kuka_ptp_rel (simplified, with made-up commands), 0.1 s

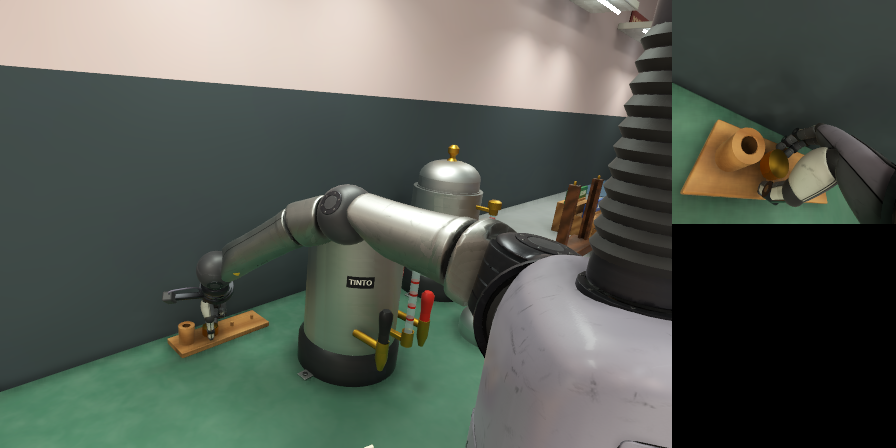R joints 98 40 28 51 91 42 -93, 594 -469 26, 0 0 -100, 45 -89 0, 42, tips 12 12 104, 20 66 106, 5 67 106, -8 34 56. Torso joints 697. Base. Camera 192 277 525, 18 -94 -29, -97 -21 7

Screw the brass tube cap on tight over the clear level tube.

GRIP(31.8)
